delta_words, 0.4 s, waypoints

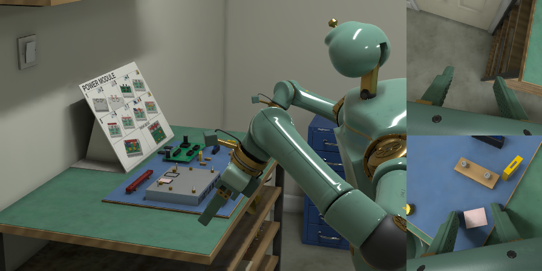R 177 675 2148, -51 83 -23, -41 1 91, 48. L 16 518 1222, -53 84 13, 25 0 97, 60. Camera 702, 0 29 96, 100 -1 0

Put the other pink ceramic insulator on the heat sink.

R down 1 ccw 1 close 25 L right 0 tipaway 1
